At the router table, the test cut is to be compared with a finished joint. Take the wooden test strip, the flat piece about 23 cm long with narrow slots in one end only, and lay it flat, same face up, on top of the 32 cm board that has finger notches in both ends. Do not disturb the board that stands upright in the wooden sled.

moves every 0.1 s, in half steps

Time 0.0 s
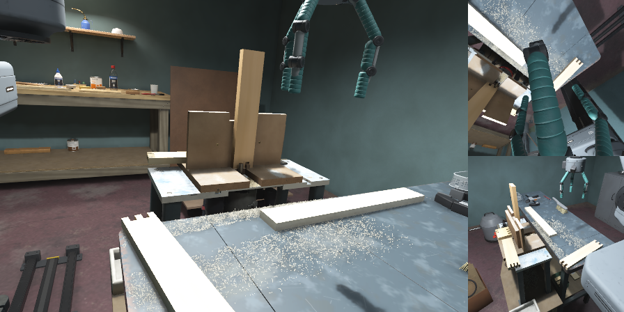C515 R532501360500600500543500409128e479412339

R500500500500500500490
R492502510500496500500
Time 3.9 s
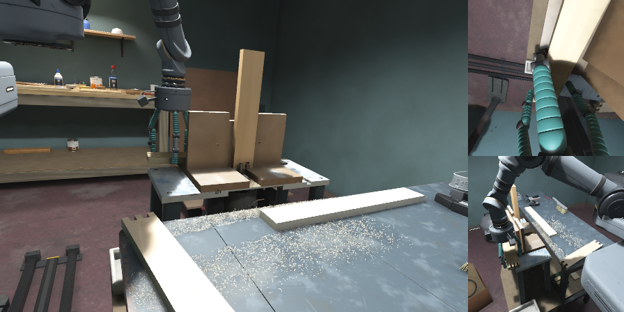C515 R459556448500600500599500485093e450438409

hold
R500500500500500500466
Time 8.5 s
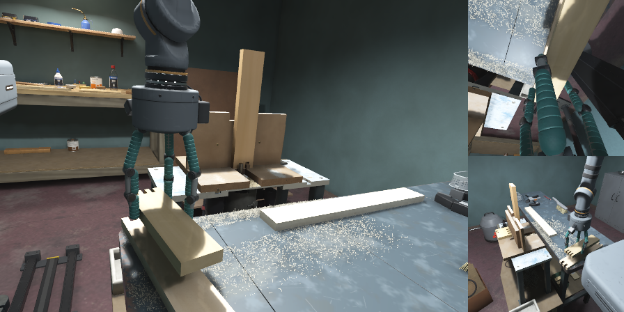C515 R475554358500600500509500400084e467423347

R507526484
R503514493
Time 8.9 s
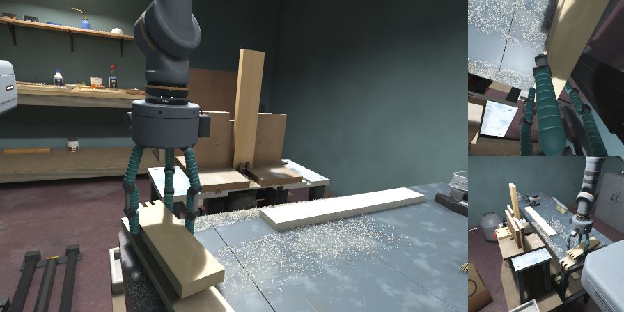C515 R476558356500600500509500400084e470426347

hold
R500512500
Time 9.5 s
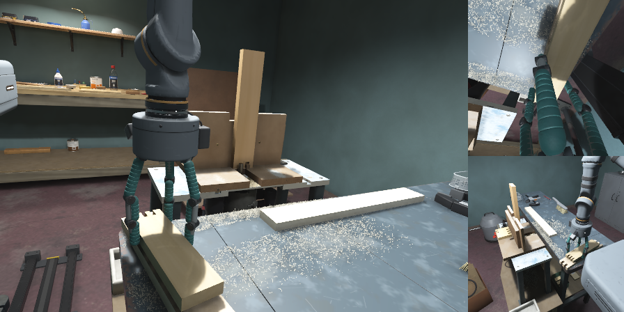C515 R476563356500600500509500400084e472431350

R500512500
hold
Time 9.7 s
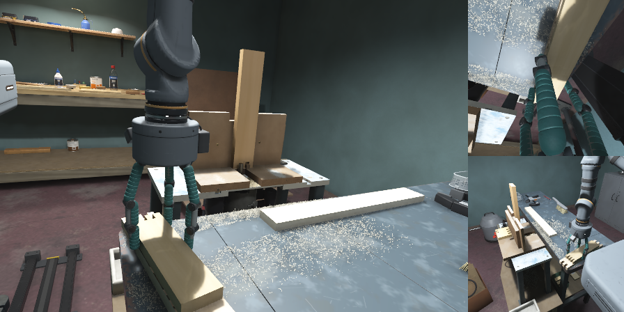C515 R476565356500600500509500400084e472432350

hold
R500504500500502500518
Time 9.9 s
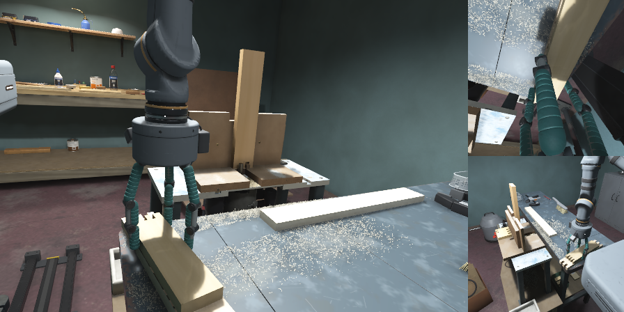C515 R476565356500600500509500400084e472432350

hold
R500502500
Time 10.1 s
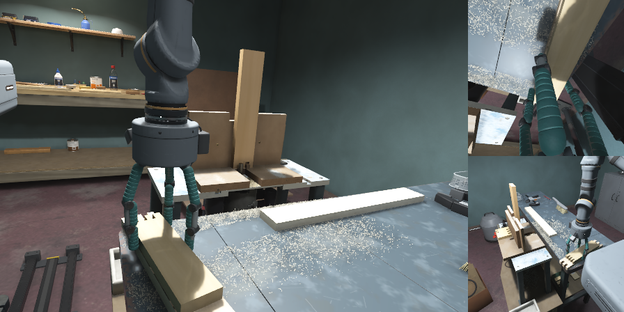C515 R476565356500600500509500400090e472433351

hold
hold
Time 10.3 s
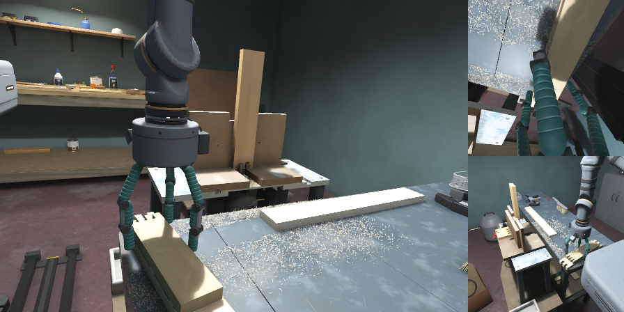C515 R476565356500600500509500400102e472433351

hold
R502498500500500500526
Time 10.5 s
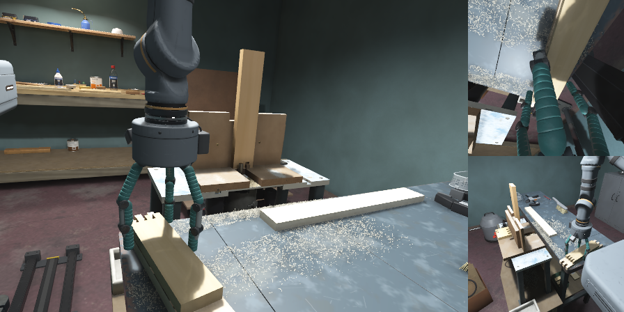C515 R476565356500600500508500400102e472433351

R500484500
R500464500e482470477
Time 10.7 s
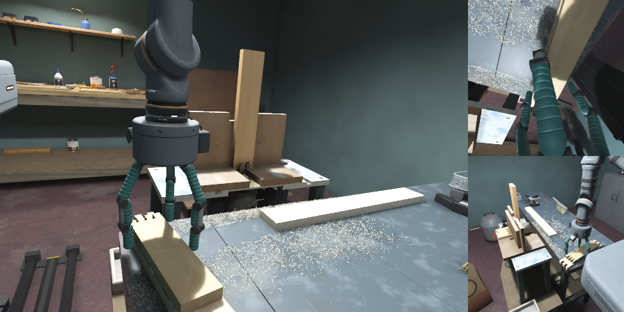C515 R476564356500600500509500400107e472431350

R500442500e468452460
R500428500e464442451
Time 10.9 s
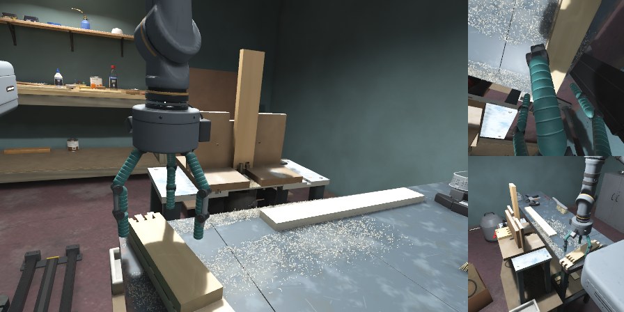C515 R476558356500600500508500400123e468426346

R500422500
R498428500
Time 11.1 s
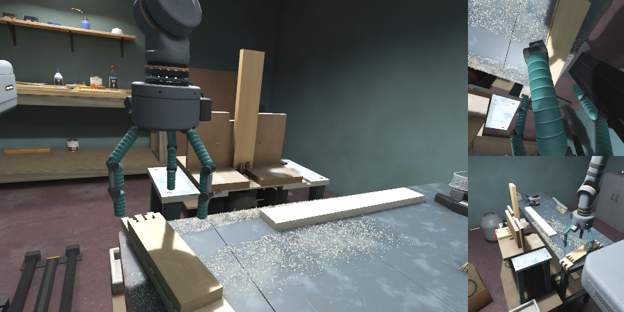C515 R476549356500600500508500400128e464419340

R500444500
R500462500
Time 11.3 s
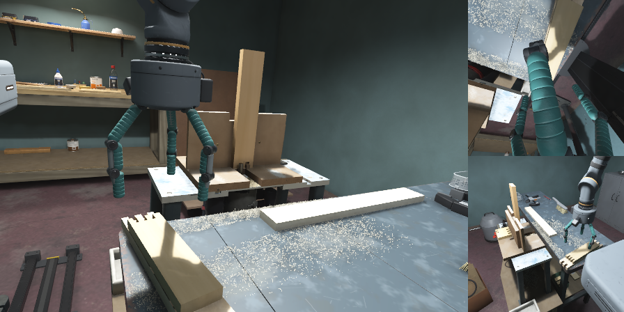C515 R476542356500600500508500400128e461415337

R500482500
hold
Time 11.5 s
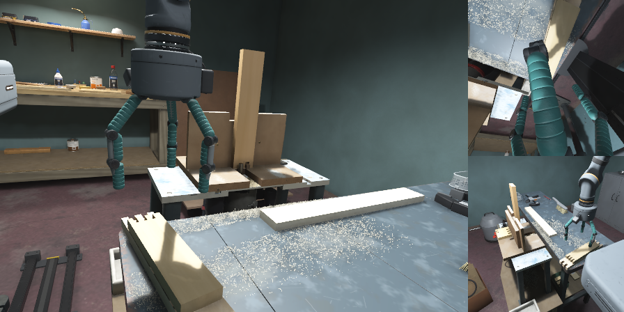C515 R476540356500600500508500400128e460413335

hold
hold
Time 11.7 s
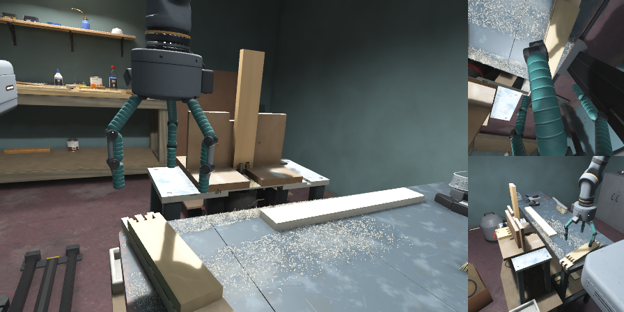C515 R476540356500600500509500400128e460413335

hold
hold
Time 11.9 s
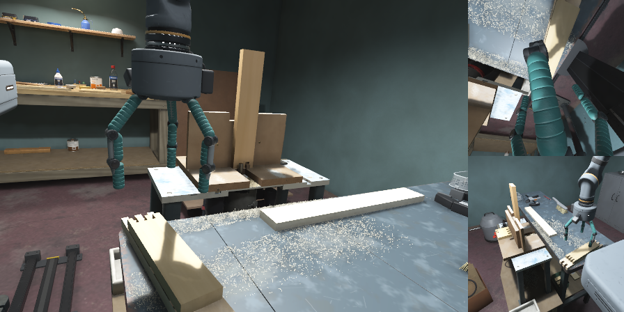C515 R476540356500600500508500400128e460413335

hold
hold
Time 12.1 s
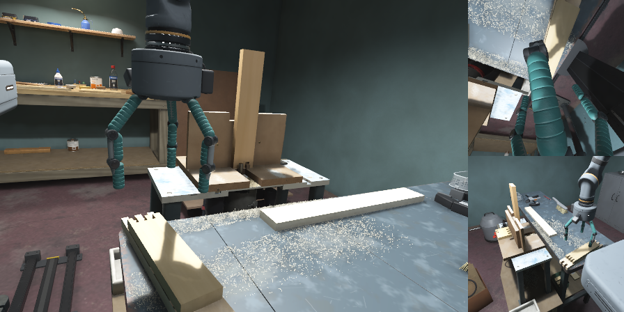C515 R476540356500600500508500400128e460413335

hold
hold
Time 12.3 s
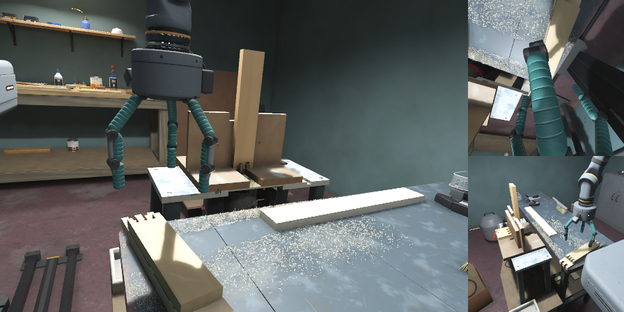C515 R476540356500600500509500400128e460413335

hold
hold
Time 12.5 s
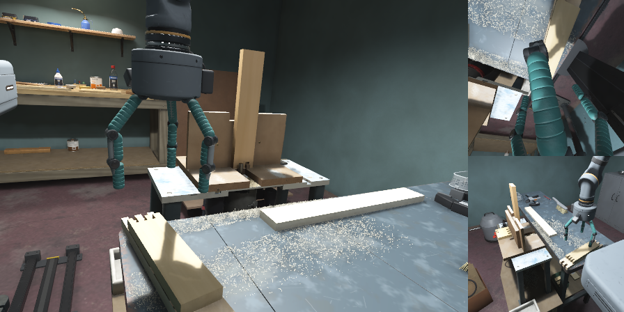C515 R476540356500600500509500400128e460413335

done
